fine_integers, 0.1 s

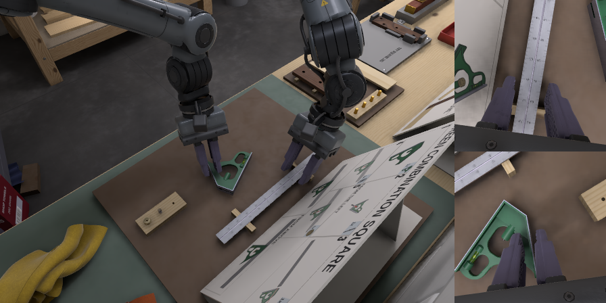R 512 -22 43, 44 -17 -88, -37 -93 0, 17. L 641 108 36, -1 -42 -91, -100 1 0, 38. Base. Camera 850 -277 622, -47 42 -78, 68 73 -1
51166,-2198,4339,29110,-5617,7242,1697,64076,10782,3572,19730,-19816,4336,3811,0,0,0

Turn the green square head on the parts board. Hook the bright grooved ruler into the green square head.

51365,-2185,4049,29123,-5625,7256,1697,64065,10585,3175,19745,-19813,4346,3811,1,-1,0
